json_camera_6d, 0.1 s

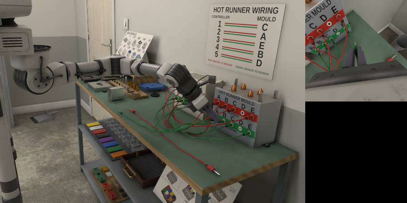R 234 61 980, 67 68 28, 6 33 -94, 10. Base. Camera 505, 3 -95 -32
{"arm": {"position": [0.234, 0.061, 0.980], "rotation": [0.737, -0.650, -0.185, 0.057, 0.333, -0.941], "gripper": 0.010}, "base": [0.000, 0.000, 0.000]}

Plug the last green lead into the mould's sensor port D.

{"arm": {"position": [0.260, 0.064, 1.003], "rotation": [0.722, -0.688, -0.072, 0.230, 0.337, -0.913], "gripper": 0.000}, "base": [0.000, 0.000, 0.000]}
